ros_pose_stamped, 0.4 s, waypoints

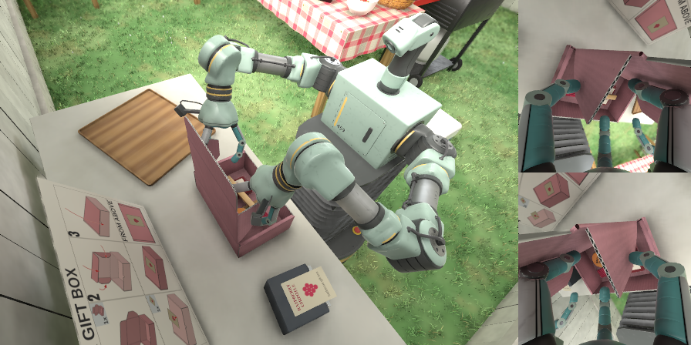R 563 -96 974, 27 36 -89, -84 -36 -40, 76, tips 0 -48 146, 40 25 146, -37 22 147. L 569 54 974, 24 -38 -89, 80 -44 40, 77, tips 0 47 146, 39 -26 147, -40 -23 146. Base. Camera 781 298 1534, -41 -43 -81, -81 58 10
right_pose: {position: {x: 0.5626, y: -0.0963, z: 0.9741}, orientation: {x: -0.823, y: 0.518, z: -0.021, w: 0.230}}
right_gripper: {position: 0.0762}
right_thumb: {thumb_x: 0.0000, thumb_y: -0.0479, thumb_z: 0.1464}
right_index: {index_x: 0.0400, index_y: 0.0250, index_z: 0.1464}
right_middle: {middle_x: -0.0375, middle_y: 0.0219, middle_z: 0.1469}
left_pose: {position: {x: 0.5690, y: 0.0540, z: 0.9744}, orientation: {x: 0.849, y: 0.475, z: 0.010, w: 0.231}}
left_gripper: {position: 0.0771}
left_thumb: {thumb_x: 0.0000, thumb_y: 0.0468, thumb_z: 0.1464}
left_index: {index_x: 0.0393, index_y: -0.0255, index_z: 0.1466}
left_middle: {middle_x: -0.0398, middle_y: -0.0229, middle_z: 0.1463}
base: {forward: 0.0000, left: 0.0000, turn_left: 0.000}

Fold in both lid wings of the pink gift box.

right_pose: {position: {x: 0.5627, y: -0.0948, z: 0.9750}, orientation: {x: -0.823, y: 0.518, z: -0.021, w: 0.231}}
right_gripper: {position: 0.0755}
right_thumb: {thumb_x: 0.0000, thumb_y: -0.0455, thumb_z: 0.1462}
right_index: {index_x: 0.0401, index_y: 0.0227, index_z: 0.1466}
right_middle: {middle_x: -0.0402, middle_y: 0.0228, middle_z: 0.1463}
left_pose: {position: {x: 0.5690, y: 0.0524, z: 0.9746}, orientation: {x: 0.849, y: 0.475, z: 0.010, w: 0.231}}
left_gripper: {position: 0.0730}
left_thumb: {thumb_x: 0.0000, thumb_y: 0.0467, thumb_z: 0.1461}
left_index: {index_x: 0.0344, index_y: -0.0219, index_z: 0.1464}
left_middle: {middle_x: -0.0403, middle_y: -0.0228, middle_z: 0.1460}
base: {forward: -0.0001, left: 0.0000, turn_left: -0.001}
